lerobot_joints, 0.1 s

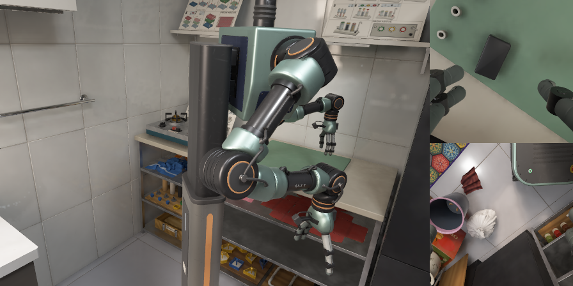R joints -52 19 135 12 -81 -76, 153 -276 867, 0 0 -100, 0 100 0, 126, tips 0 -75 146, 12 74 147, -12 74 147. L joints 31 8 72 7 -103 -106, 575 298 938, 0 0 -100, 24 97 0, 73, tips 0 46 146, 12 -44 146, -12 -44 147. Torso joints 837. Base. Camera -343 -873 1446, 27 90 -34, 96 -27 5
{"right_j1.pos": -52.1, "right_j2.pos": 18.9, "right_j3.pos": 135.2, "right_j4.pos": 11.5, "right_j5.pos": -81.4, "right_j6.pos": -76.5, "right_grip.pos": 100, "right_thumb_x.pos": 0.0, "right_thumb_y.pos": -74.9, "right_thumb_z.pos": 145.6, "right_index_x.pos": 11.5, "right_index_y.pos": 73.7, "right_index_z.pos": 146.7, "right_middle_x.pos": -11.5, "right_middle_y.pos": 73.7, "right_middle_z.pos": 146.7, "left_j1.pos": 31.2, "left_j2.pos": 7.8, "left_j3.pos": 71.8, "left_j4.pos": 7.0, "left_j5.pos": -103.1, "left_j6.pos": -106.4, "left_grip.pos": 58, "left_thumb_x.pos": 0.0, "left_thumb_y.pos": 45.6, "left_thumb_z.pos": 145.5, "left_index_x.pos": 11.5, "left_index_y.pos": -44.4, "left_index_z.pos": 146.5, "left_middle_x.pos": -11.5, "left_middle_y.pos": -44.1, "left_middle_z.pos": 146.8, "t1.pos": 837.0, "forward.pos": 0.0, "left.pos": 0.0, "turn_left.pos": 0.0}

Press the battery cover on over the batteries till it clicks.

{"right_j1.pos": -52.1, "right_j2.pos": 18.9, "right_j3.pos": 135.2, "right_j4.pos": 11.5, "right_j5.pos": -81.4, "right_j6.pos": -76.5, "right_grip.pos": 100, "right_thumb_x.pos": 0.0, "right_thumb_y.pos": -74.9, "right_thumb_z.pos": 145.6, "right_index_x.pos": 11.5, "right_index_y.pos": 73.6, "right_index_z.pos": 146.8, "right_middle_x.pos": -11.5, "right_middle_y.pos": 73.6, "right_middle_z.pos": 146.8, "left_j1.pos": 31.1, "left_j2.pos": 6.8, "left_j3.pos": 67.1, "left_j4.pos": 5.9, "left_j5.pos": -98.4, "left_j6.pos": -113.1, "left_grip.pos": 58, "left_thumb_x.pos": 0.0, "left_thumb_y.pos": 45.9, "left_thumb_z.pos": 145.9, "left_index_x.pos": 11.5, "left_index_y.pos": -44.7, "left_index_z.pos": 146.8, "left_middle_x.pos": -11.5, "left_middle_y.pos": -45.0, "left_middle_z.pos": 146.7, "t1.pos": 837.0, "forward.pos": -0.2, "left.pos": 0.0, "turn_left.pos": 0.0}
